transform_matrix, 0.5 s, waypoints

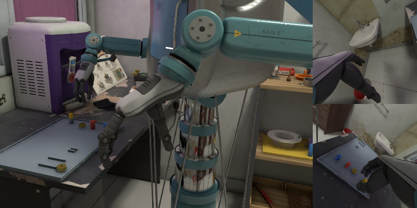R 284 -363 813, -1 0 -100, 72 70 -1, 31, tips 15 24 124, 24 70 126, 7 70 125. L 350 340 921, 0 0 -100, -100 0 0, 96, tips 15 12 123, 21 -106 124, 4 -106 125. Base. Camera 533 788 1163, -41 -86 -31, -90 43 2
right matrix: -0.696 0.718 -0.006 0.284 0.718 0.696 -0.002 -0.363 0.003 -0.005 -1.000 0.813; gripper: 0.031; thumb: 0.015 0.024 0.124; index: 0.024 0.070 0.126; middle: 0.007 0.070 0.125
left matrix: 0.000 -1.000 0.000 0.350 -1.000 0.000 0.001 0.340 -0.001 0.000 -1.000 0.921; gripper: 0.096; thumb: 0.015 0.012 0.123; index: 0.021 -0.106 0.124; middle: 0.004 -0.106 0.125
base: 0.000 0.000 0.000

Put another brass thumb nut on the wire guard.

right matrix: -0.695 0.719 -0.001 0.317 0.719 0.695 0.000 -0.313 0.001 -0.001 -1.000 0.762; index: 0.024 0.070 0.125; middle: 0.006 0.070 0.125
left matrix: 0.000 -1.000 0.000 0.350 -1.000 0.000 0.000 0.340 0.000 0.000 -1.000 0.921
